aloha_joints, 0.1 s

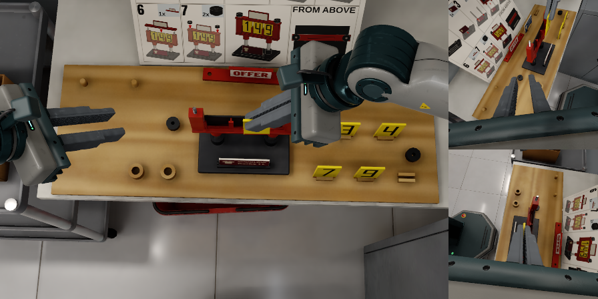R joints 90 39 -91 110 -78 58 -22, 563 -37 220, -2 53 -85, 100 1 -2, 3. L joints 58 60 -53 128 -99 66 2, 548 183 233, 32 -56 -77, -87 -50 0, 24. Torso joints 839. Base. Camera 314 -18 1040, 24 3 -97, 3 -100 -3
[1.012, 1.052, -0.930, 2.241, -1.725, 1.145, 0.039, 0.19, 1.562, 0.680, -1.596, 1.925, -1.369, 1.021, -0.392, 0.02, 0.839, 0.000, 0.000, 0.000]

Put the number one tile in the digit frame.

[1.012, 1.053, -0.929, 2.241, -1.724, 1.145, 0.039, 0.19, 1.556, 0.559, -1.584, 1.841, -1.398, 0.993, -0.354, 0.00, 0.838, 0.000, 0.000, 0.000]
